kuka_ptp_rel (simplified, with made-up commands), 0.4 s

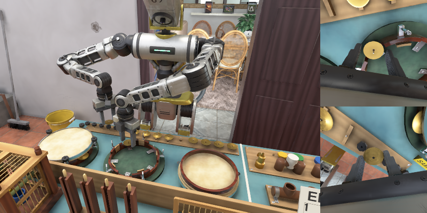R joints 41 67 -66 139 -118 89 -161, 264 -229 867, 0 0 -100, 75 -66 0, 43. L joints 86 -5 -112 84 -92 68 68, 360 -91 841, 0 0 -100, 39 92 0, 54. Torso joints 432. Base. Camera 998 214 1398, -85 -21 -48, -25 97 0

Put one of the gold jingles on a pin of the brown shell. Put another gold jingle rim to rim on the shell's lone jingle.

R: PTP_REL {A1 2.25, A2 -1.83, A3 1.71, A4 0.65, A5 2.90, A6 3.33, A7 4.32}
R: GRIP(32.9)
L: PTP_REL {A1 3.10, A2 2.05, A3 2.09, A4 3.92, A5 1.70, A6 1.97, A7 3.42}
